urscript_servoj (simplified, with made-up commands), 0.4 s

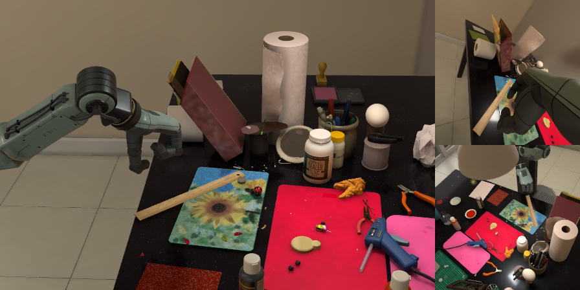R joints 92 3 121 33 -98 -45, 186 -424 123, 4 -3 -100, 82 -58 5, 14, tips 22 31 129, 24 76 131, 8 53 90, -14 48 80. Torso joints 637. Camera -845 -750 783, 85 16 -50, 17 -99 -2
servoj([1.6100, 0.0536, 2.1113, 0.5731, -1.7142, -0.7767])
rq_move(223)
set_thumb([0.022, 0.031, 0.129])
set_index([0.024, 0.076, 0.131])
set_middle([0.008, 0.053, 0.090])
set_ring([-0.014, 0.048, 0.080])
set_torso([0.637])

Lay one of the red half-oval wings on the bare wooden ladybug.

servoj([1.7287, 0.0838, 1.9620, 0.5254, -1.5619, -0.7734])
rq_move(241)
set_thumb([0.023, 0.036, 0.127])
set_index([0.025, 0.069, 0.128])
set_middle([0.008, 0.053, 0.088])
set_ring([-0.014, 0.048, 0.078])
